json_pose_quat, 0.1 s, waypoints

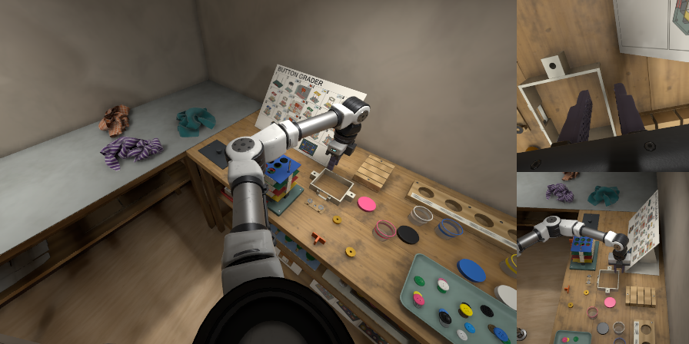R 819 -175 64, 0 0 -100, 84 -54 0, 28. Base. Head 10 47. Camera 248 13 593, 67 11 -73, 17 -99 0
{"arm": {"position": [0.819, -0.175, 0.064], "rotation": [0.000, 0.878, 0.479, 0.001], "gripper": 0.028}, "base": [0.000, 0.000, 0.000], "head": [0.169, 0.822]}

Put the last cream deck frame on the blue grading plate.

{"arm": {"position": [0.819, -0.175, 0.055], "rotation": [0.002, 0.878, 0.479, 0.002]}, "head": [0.172, 0.821]}
